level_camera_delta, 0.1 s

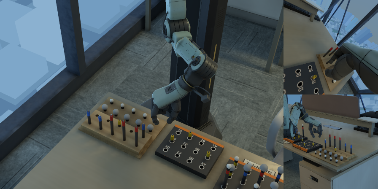R 82 1079 1015, -6 100 -1, -99 -6 -15, 13, tips 20 33 148, 20 80 151, 8 50 87, -13 49 79. Camera 1204, 0 68 73, 100 0 0

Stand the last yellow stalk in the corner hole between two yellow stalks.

R456485516500503501499t500500500i500500499m500501502r500500501
